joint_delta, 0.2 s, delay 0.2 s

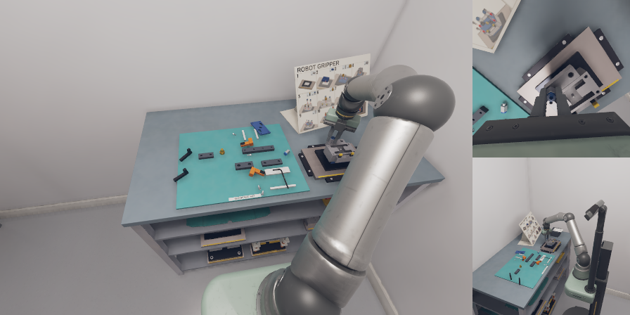R joints 45 41 17 81 -13 60 11, 537 -337 98, 0 0 -100, -59 -80 0, 16. Torso joints 531. Base. Head -9 49. Camera 10 138 660, 65 -10 -75, -15 -99 0

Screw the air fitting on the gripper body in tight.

R419492372500594491944493 B500500500 E499500
